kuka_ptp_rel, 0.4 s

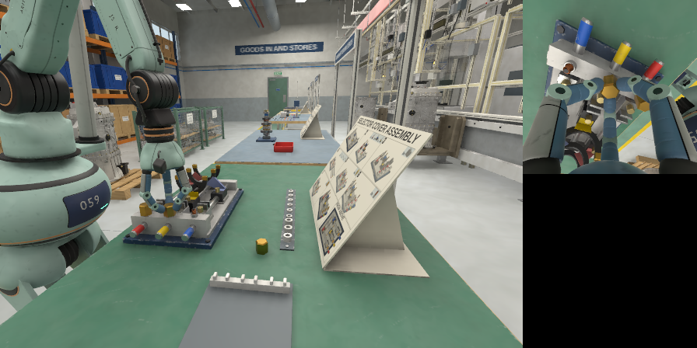R joints 11 26 129 3 20 170, 356 -72 889, 0 0 -100, -100 6 0, 19, tips 0 -18 146, 16 9 146, -15 9 146. Torso joints 305. Base. Camera 646 -556 1120, -14 95 -29, 99 14 -2

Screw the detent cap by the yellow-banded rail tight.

PTP_REL {A1 -0.04, A2 0.02, A3 0.01, A4 -0.10, A5 -0.13, A6 -20.80}
GRIP(28.1)
SET_thumb({thumb_x 0.0, thumb_y -11.5, thumb_z 2.3})
SET_index({index_x 11.1, index_y 7.4, index_z 3.4})
SET_middle({middle_x -12.1, middle_y 5.6, middle_z 3.8})
